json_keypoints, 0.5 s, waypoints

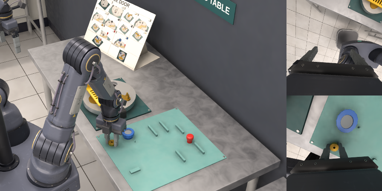R 338 -171 16, 0 0 -100, 36 -93 0, 27. L 218 312 309, 0 0 -100, 0 -100 0, 110. Base. Camera -436 -1137 1172, 56 57 -60, 72 -70 1
{"right": {"points": [338.0, -170.5, 136.3, 329.1, -148.6, 16.3, 346.1, -192.6, 16.2]}, "left": {"points": [218.4, 311.9, 428.9, 218.2, 246.9, 308.9, 218.2, 376.9, 308.9]}, "base": [0.0, 0.0, 0.000]}

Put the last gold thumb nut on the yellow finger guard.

{"right": {"points": [342.7, -162.0, 178.7, 325.6, -150.2, 58.8, 358.9, -174.5, 58.7]}, "left": {"points": [218.2, 311.7, 429.1, 218.1, 246.7, 309.1, 218.1, 376.7, 309.1]}, "base": [0.1, 0.1, 0.000]}
